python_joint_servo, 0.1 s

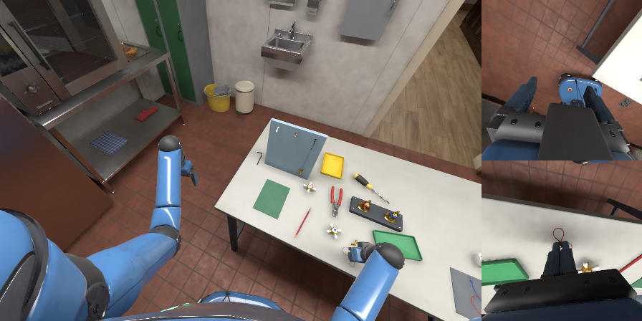R joints 37 -8 101 8 -82 -40, 376 -402 37, 23 0 -97, -3 100 0, 5. L joints 14 21 88 0 -109 -14, 545 330 162, 0 0 -100, 0 -100 0, 94. Torso joints 795. Base. Camera 105 12 895, 62 10 -78, 15 -99 0
right.servo_j([0.653, -0.133, 1.755, 0.144, -1.440, -0.692])
right.gripper.move(0.005)
left.servo_j([0.241, 0.374, 1.536, 0.000, -1.910, -0.241])
left.gripper.move(0.094)
torso.move(0.795)
base.move(0.000, 0.000, 0.000)

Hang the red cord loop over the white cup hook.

right.servo_j([0.602, -0.041, 1.733, 0.081, -1.617, -0.811])
right.gripper.move(0.006)
